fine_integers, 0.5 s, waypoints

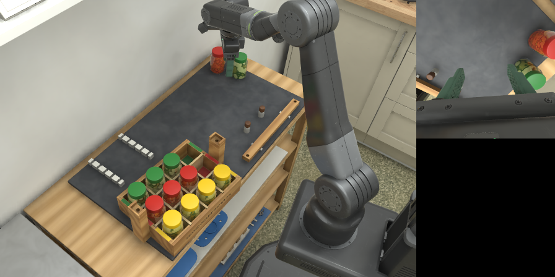R 525 -336 159, 0 0 -100, 48 -88 0, 72. Base. Camera 158 679 1056, 25 -59 -77, -91 -42 3
52497,-33645,15897,-30414,-7833,-15,7202,0,0,0

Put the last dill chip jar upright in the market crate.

52532,-46521,15422,-30479,-7835,0,7202,1,8,0
